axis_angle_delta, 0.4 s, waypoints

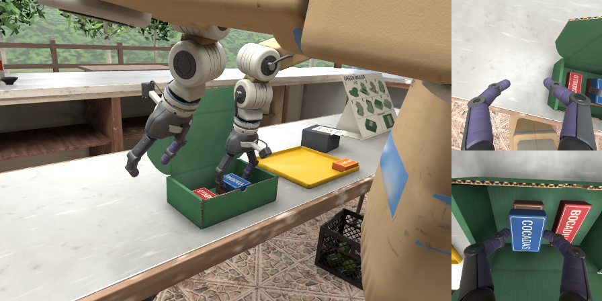R 479 -190 847, 20 -5 -98, 26 97 0, 55, tips 0 -36 146, 0 35 147. L 511 52 955, 53 -3 -85, -1 -100 3, 58, tips 0 37 146, 0 -37 147. Base. Camera 62 430 1183, 55 -77 -32, -80 -60 4

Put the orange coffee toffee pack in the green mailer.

right position: 0.0 0.0 0.0; gripper: 6.1; thumb: 0.0 -0.3 0.0; index: 0.0 0.3 0.0
left position: 0.0 0.0 0.0; gripper: 5.8; index: 0.0 -0.1 0.0
base: 0.0 0.0 0.0
